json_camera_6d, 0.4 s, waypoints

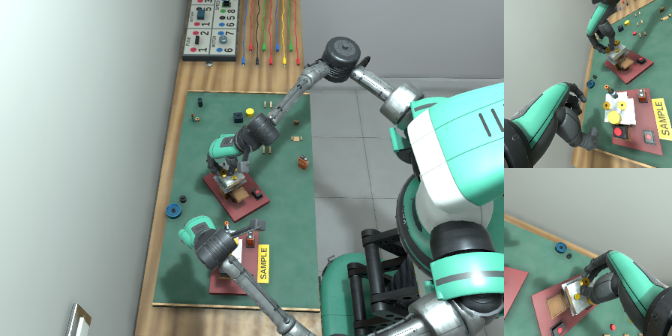R -77 9 1220, 0 58 82, -96 -24 17, 11, tips 14 33 124, 23 60 125, 6 59 125, -10 41 57, -21 40 52. L -103 182 1056, 0 57 82, 48 72 -50, 38, tips 15 -10 114, 15 -83 115, 6 -43 74, -10 -41 66, -22 -39 60. Base. Camera 1157, 0 -57 -82
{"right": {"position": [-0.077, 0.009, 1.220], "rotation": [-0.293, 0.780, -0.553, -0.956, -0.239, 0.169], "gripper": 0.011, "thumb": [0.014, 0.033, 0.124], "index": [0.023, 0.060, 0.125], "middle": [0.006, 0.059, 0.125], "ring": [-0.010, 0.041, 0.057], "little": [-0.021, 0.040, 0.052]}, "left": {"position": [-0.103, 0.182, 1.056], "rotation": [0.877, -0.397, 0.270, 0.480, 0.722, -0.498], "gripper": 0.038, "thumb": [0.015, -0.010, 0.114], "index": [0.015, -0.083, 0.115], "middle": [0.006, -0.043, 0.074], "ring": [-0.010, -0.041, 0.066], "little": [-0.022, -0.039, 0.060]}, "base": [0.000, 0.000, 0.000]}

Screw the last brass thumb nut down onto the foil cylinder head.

{"right": {"position": [-0.078, 0.010, 1.220], "rotation": [-0.826, 0.462, -0.322, -0.563, -0.681, 0.469], "gripper": 0.000, "thumb": [0.017, 0.053, 0.117], "index": [0.022, 0.051, 0.122], "middle": [0.006, 0.049, 0.121], "ring": [-0.010, 0.044, 0.056], "little": [-0.021, 0.041, 0.051]}, "left": {"position": [-0.103, 0.183, 1.057], "rotation": [0.877, -0.398, 0.269, 0.480, 0.722, -0.498], "gripper": 0.038, "thumb": [0.015, -0.010, 0.114], "index": [0.015, -0.082, 0.115], "middle": [0.006, -0.044, 0.074], "ring": [-0.010, -0.041, 0.066], "little": [-0.021, -0.039, 0.060]}, "base": [0.000, 0.000, 0.000]}
